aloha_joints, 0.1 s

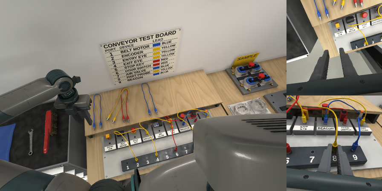R joints -4 36 -91 123 -65 -100 99, 257 -178 914, 86 -18 -48, -21 -98 0, 13. L joints 117 65 -121 126 102 -85 47, 427 361 1208, -16 3 -99, -17 -99 0, 30. Torso joints 935. Base. Camera 78 122 1861, 54 -7 -84, -23 -97 -6
[2.035, 1.129, -2.106, 2.200, 1.784, -1.481, 0.821, 0.23, -0.076, 0.633, -1.583, 2.154, -1.140, -1.740, 1.723, 0.10, 0.935, 0.000, 0.000, 0.000]

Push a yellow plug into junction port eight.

[2.039, 1.131, -2.104, 2.202, 1.787, -1.484, 0.821, 0.23, -0.093, 0.638, -1.558, 2.177, -1.126, -1.723, 1.701, 0.00, 0.934, 0.000, 0.000, 0.000]
